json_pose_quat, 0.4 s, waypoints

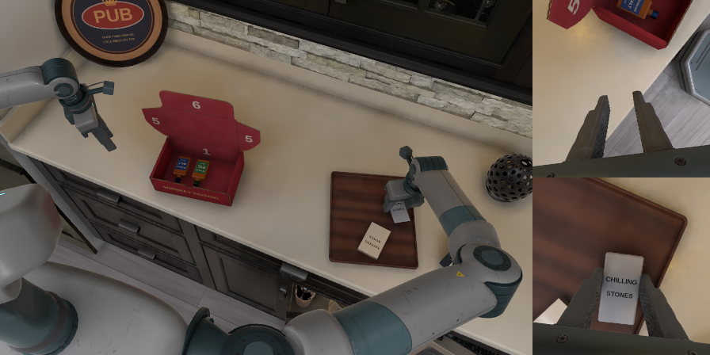R 677 -477 27, 15 6 -99, 40 -92 0, 48. L 584 334 178, 9 -8 -99, -80 -60 -2, 33. Base. Camera 14 -276 1151, 50 14 -85, 26 -96 -1
{"right": {"position": [0.677, -0.477, 0.027], "rotation": [0.015, -0.976, -0.202, -0.082], "gripper": 0.048}, "left": {"position": [0.584, 0.334, 0.178], "rotation": [0.015, 0.894, -0.445, 0.057], "gripper": 0.033}, "base": [0.000, 0.000, 0.000]}

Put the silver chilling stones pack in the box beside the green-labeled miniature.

{"right": {"position": [0.670, -0.424, 0.103], "rotation": [0.013, -0.981, -0.173, -0.083], "gripper": 0.044}, "left": {"position": [0.584, 0.334, 0.179]}}
